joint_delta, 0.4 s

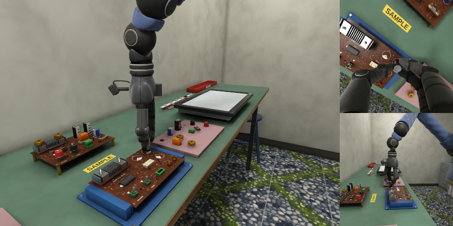R joints 132 -4 -131 104 -40 30 -119, 682 151 74, 2 -1 -100, 71 -71 3, 11, tips 0 -18 176, 15 16 178, -15 15 178. Torso joints 523. Camera 279 472 311, 65 -69 -31, -73 -69 -1

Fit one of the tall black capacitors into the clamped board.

R469505513496474478489489t500531483i500474487m500474488 T501
